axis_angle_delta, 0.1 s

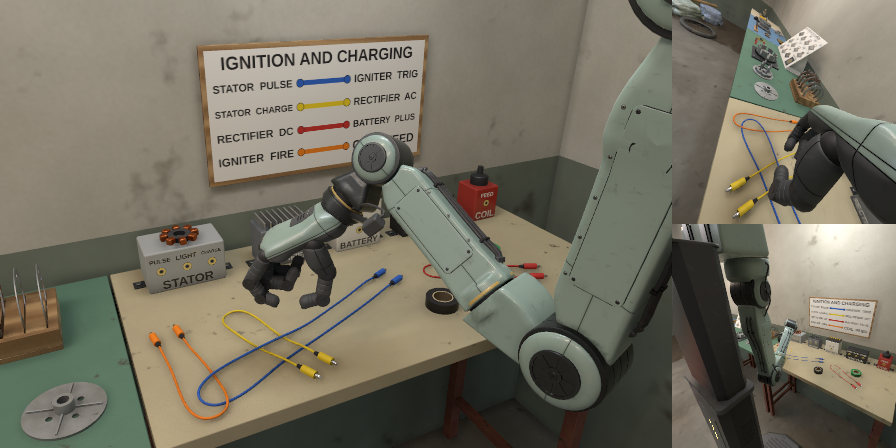R 459 211 98, -2 5 -100, 52 85 4, 15, tips 22 32 129, 23 80 130, 8 52 90, -13 48 80. Base. Camera -187 502 562, 79 -45 -42, -49 -87 1

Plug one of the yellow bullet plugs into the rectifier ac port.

position: -1.5 -2.7 -3.2; rotation: 0.02 0.07 1.00 6.5; gripper: 1.5; thumb: 0.0 0.0 0.0; index: 0.0 0.0 0.0; middle: 0.0 0.0 0.1; ring: 0.0 0.0 0.1
base: 0.0 0.0 0.0
